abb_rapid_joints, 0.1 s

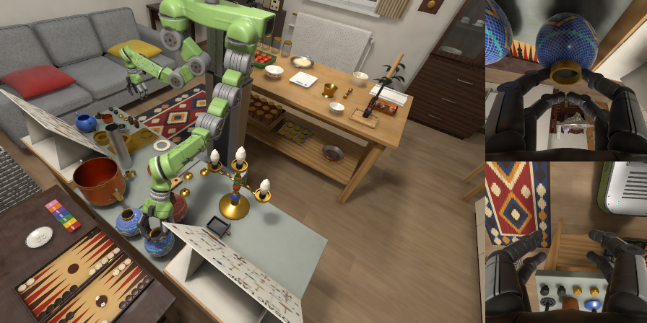R joints 70 -48 86 74 123 144 -42, 185 -483 59, 0 0 -100, -8 100 0, 65, tips 18 -40 146, 18 40 146, -18 40 146, -18 -40 146. L joints 13 49 11 46 151 90 68, 782 366 125, 48 15 -87, -30 95 0, 39, tips 19 27 146, 18 -28 146, -18 -8 142, -18 9 141. Torso joints 612. Base. Camera 939 749 883, -61 -33 -72, -56 82 10
T_ROB_R: MoveAbsJ [70.3,-48.5,85.8,73.7,123.2,144.0,-41.6], vmax, fine, tool0;
T_ROB_R: g_MoveTo 64.7;
T_ROB_R: Set_thumb [18.4,-40.3,146.5];
T_ROB_R: Set_index [18.4,40.3,146.5];
T_ROB_R: Set_middle [-18.4,40.2,146.4];
T_ROB_R: Set_ring [-18.4,-40.4,146.5];
T_ROB_L: MoveAbsJ [12.7,48.9,11.3,45.6,150.9,90.3,68.0], vmax, fine, tool0;
T_ROB_L: g_MoveTo 38.6;
T_ROB_L: Set_thumb [18.9,26.9,146.5];
T_ROB_L: Set_index [18.4,-27.7,146.4];
T_ROB_L: Set_middle [-18.4,-8.4,141.5];
T_ROB_L: Set_ring [-18.4,8.6,141.5];
Set_torso [612.3];
Set_base [0.0,0.0,0.0];

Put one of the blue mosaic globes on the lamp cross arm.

T_ROB_R: MoveAbsJ [70.3,-48.4,85.8,73.7,123.2,144.0,-41.6], vmax, fine, tool0;
T_ROB_R: g_MoveTo 65.1;
T_ROB_R: Set_thumb [18.4,-40.5,146.5];
T_ROB_R: Set_index [18.4,40.6,146.5];
T_ROB_R: Set_middle [-18.4,40.5,146.4];
T_ROB_R: Set_ring [-18.4,-40.2,146.5];
T_ROB_L: MoveAbsJ [12.7,48.9,11.8,45.9,150.5,91.3,67.5], vmax, fine, tool0;
T_ROB_L: g_MoveTo 23.3;
T_ROB_L: Set_thumb [18.9,15.9,143.5];
T_ROB_L: Set_index [18.4,-10.7,141.4];
T_ROB_L: Set_middle [-18.4,-12.4,142.5];
T_ROB_L: Set_ring [-18.4,11.9,142.3];
Set_base [0.1,0.0,0.0];
